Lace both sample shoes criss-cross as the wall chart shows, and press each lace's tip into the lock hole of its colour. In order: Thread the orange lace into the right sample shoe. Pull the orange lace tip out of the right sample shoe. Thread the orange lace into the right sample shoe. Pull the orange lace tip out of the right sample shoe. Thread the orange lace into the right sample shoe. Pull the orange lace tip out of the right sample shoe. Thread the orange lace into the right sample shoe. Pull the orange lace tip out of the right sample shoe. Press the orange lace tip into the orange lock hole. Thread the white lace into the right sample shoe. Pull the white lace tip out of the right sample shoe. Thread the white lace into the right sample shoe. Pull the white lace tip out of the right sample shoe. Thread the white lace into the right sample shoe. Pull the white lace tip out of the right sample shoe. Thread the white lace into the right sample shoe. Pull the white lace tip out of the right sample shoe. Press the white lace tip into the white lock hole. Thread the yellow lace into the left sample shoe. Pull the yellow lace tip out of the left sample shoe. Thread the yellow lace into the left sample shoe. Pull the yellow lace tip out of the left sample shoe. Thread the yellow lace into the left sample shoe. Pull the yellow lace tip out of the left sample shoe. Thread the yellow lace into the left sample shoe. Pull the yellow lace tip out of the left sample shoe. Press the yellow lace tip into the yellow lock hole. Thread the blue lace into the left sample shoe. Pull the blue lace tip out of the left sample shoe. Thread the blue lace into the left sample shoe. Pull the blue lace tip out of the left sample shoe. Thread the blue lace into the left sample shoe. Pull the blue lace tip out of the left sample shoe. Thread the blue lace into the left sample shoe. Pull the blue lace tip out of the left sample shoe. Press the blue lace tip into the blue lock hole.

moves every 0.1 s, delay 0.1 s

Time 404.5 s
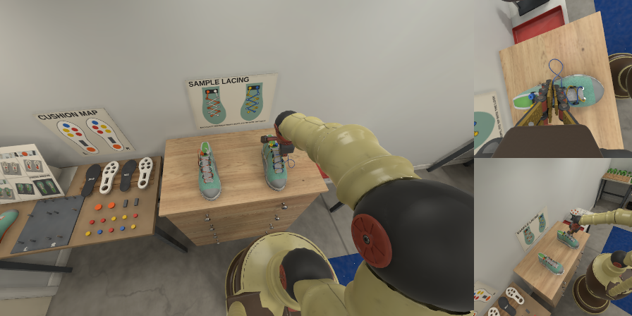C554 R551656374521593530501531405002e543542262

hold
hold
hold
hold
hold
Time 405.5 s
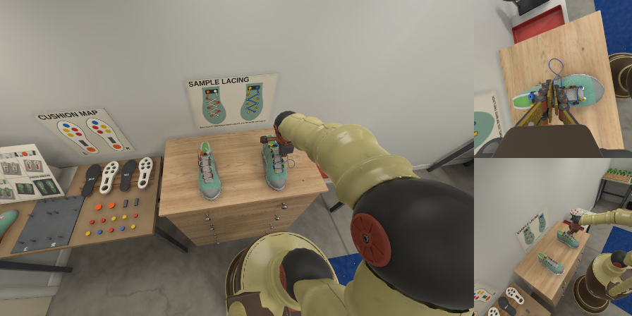C554 R550657374521593530501531405002e543542263

R497501500
R497501500
R497500500
R497500500
R497500500
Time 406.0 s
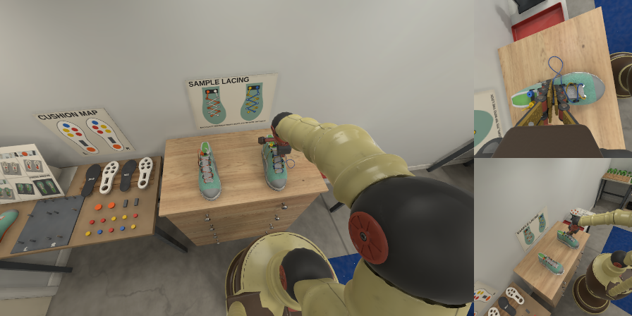C554 R548657374521593530501531405002e543542263

R496501500
R496501499
R496501499
R497500500
R497500500
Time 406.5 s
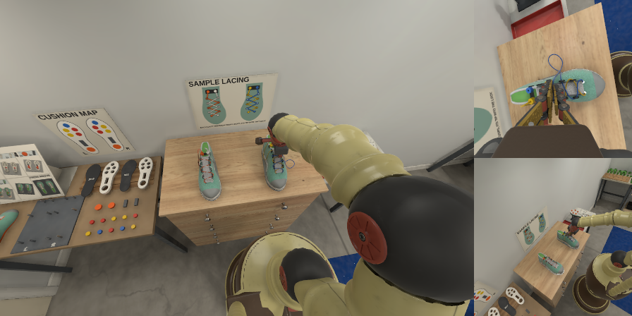C554 R546658374521593530501531405002e542543264

R498500500
hold
hold
hold
hold
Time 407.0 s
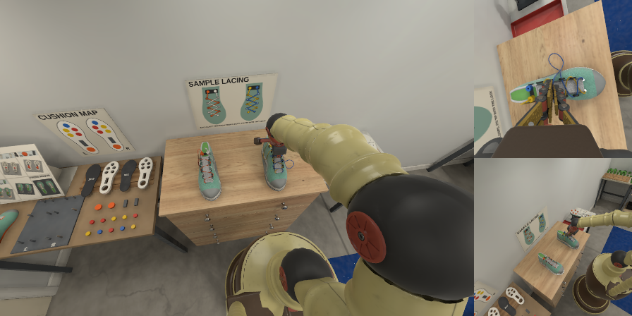C554 R545658374522593530501531405002e542543264

hold
hold
hold
hold
hold
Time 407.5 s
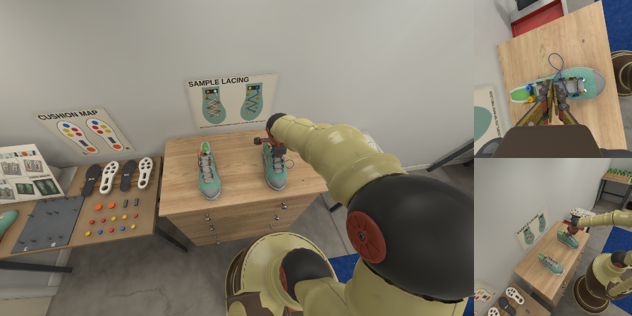C554 R545658374522593530501531405001e542543264

hold
hold
R500500500500500500515
R500500500500500500511
hold
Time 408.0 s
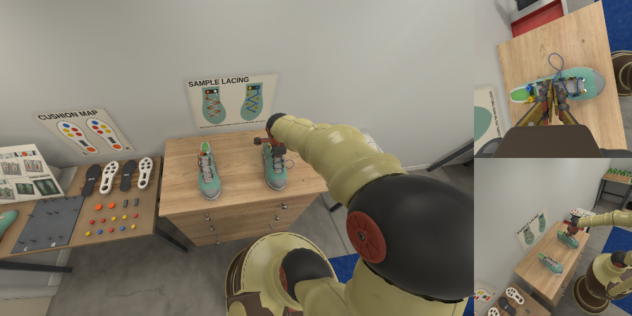C554 R544658374522593530501531405002e542543264

hold
hold
hold
hold
R499492498500500497500
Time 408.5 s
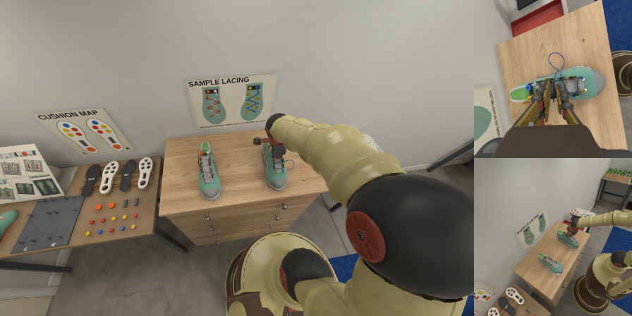C554 R544658374522593530501531405013e542543264

R495484495500500493500
R489484495499500484500
R486492498499500473500
R486498502500501468500
R487499504500501471500
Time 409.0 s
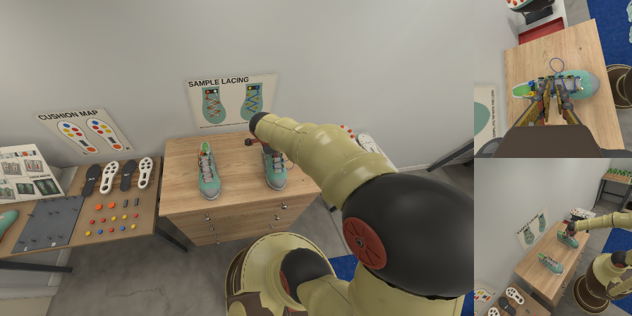C554 R539653373547583530509529405013e538545270

R491499503500501480500
R496500500500500490500
R500500499500500496500
R502500498
Re498505499
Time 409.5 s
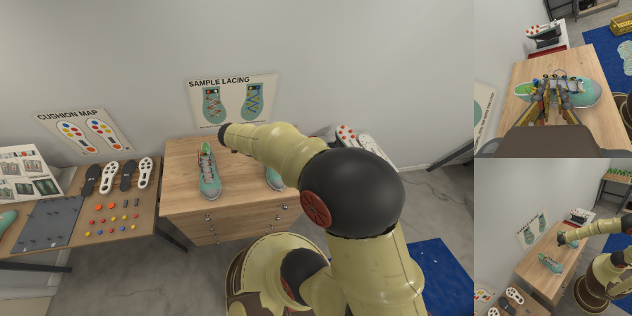C554 R536653373566569529515526405013e533548277

hold
hold
hold
R500502500500504496500
R498505500499509491500
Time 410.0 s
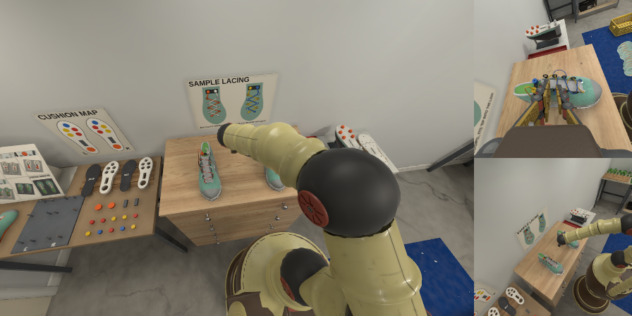C554 R536653374566569529515526404013e532549279

R495508502499511488500
R495507503499511487500
R497507502500511487500
R498506500500510488500
R499507500500509488500
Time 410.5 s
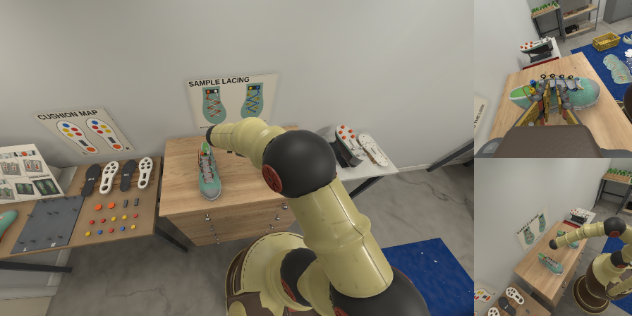C554 R533657374584553513501523403013e520558296

R500506500501508488500
R503506500501505491500
R506504500500502496500
R509502499500501499500
R509502499
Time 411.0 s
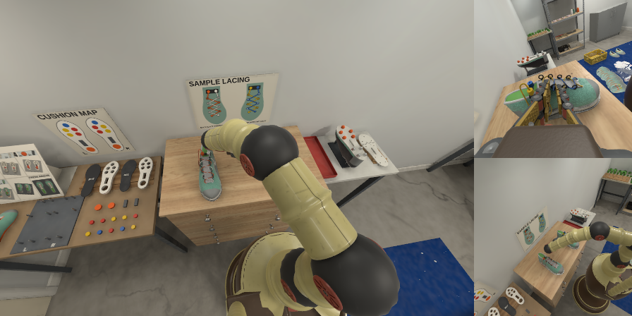C554 R534660375591541505495523403013e515565303

R506501499
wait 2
R502499499500500500494
R501499499500500500494
R499498500500500500494
R497496500
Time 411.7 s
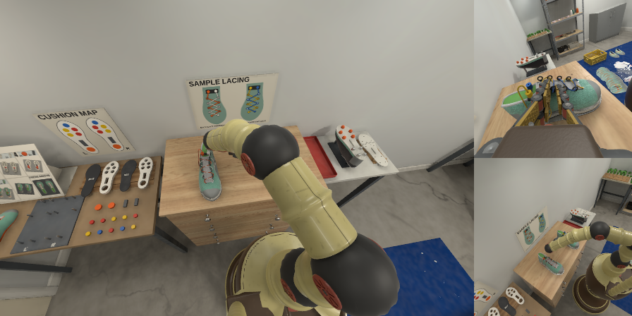C554 R535661375591540504494524403011e515565304

R494496499500500501491
R490497499
R486497500
R484497501
R490497500
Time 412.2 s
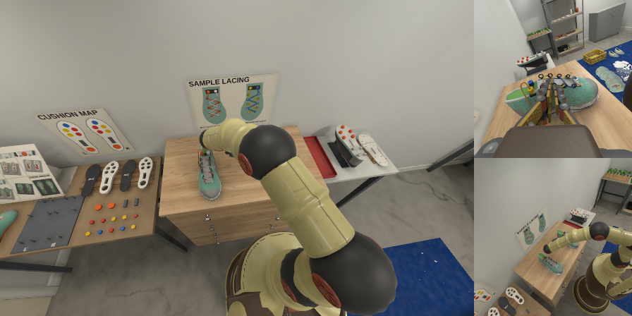C554 R530660375591541505494523403003e512566304

hold
hold
R502499499
hold
R499498499500499501500
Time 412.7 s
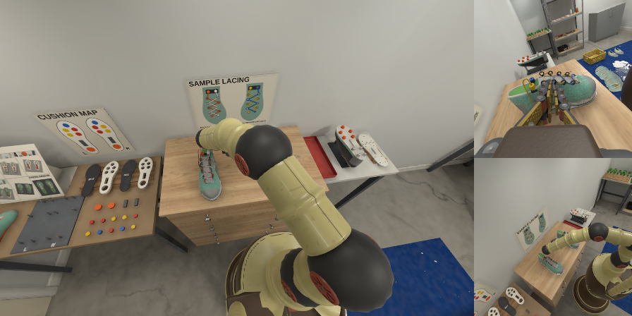C554 R528659375591541504494523403003e512566304

R492490498499492508500
R485479496497485515500
R481467494493479519500
R480461494489476518500
R480456495484474513500
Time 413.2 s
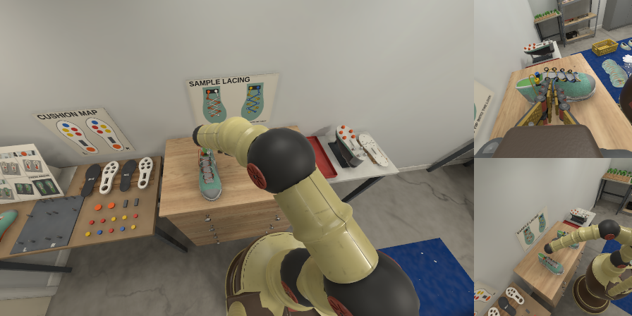C554 R521650374578559521513517402003e522551286

R482453497481474507500
R485451497479474504500e518481474
R486450496479474502500
R487449495481472502500
R488449495482471501500
